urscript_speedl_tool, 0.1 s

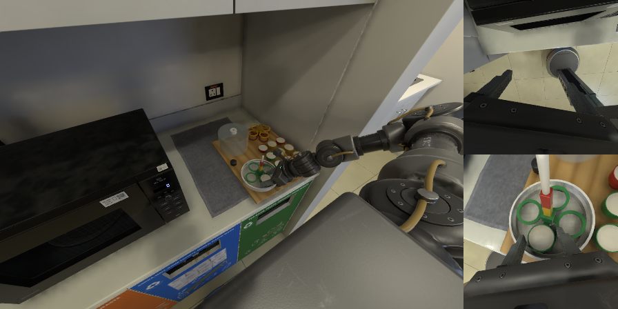R 157 615 446, -51 81 29, 50 0 87, 62. L -439 271 0, 0 100 0, 98 0 21, 110. Base. Head -32 46. Camera 1583, 0 72 69, 100 0 0

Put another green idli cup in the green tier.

speedl(in_tool([0.023, 0.003, -0.037, -0.02, -0.04, -0.01]), a=5) # right
rq_move(111) # right
speedl(in_tool([0.000, 0.000, 0.000, 0.00, 0.00, 0.00]), a=5) # left
rq_move(0) # left
set_base([0.000, 0.000, 0.00])
set_head([0.00, 0.00])
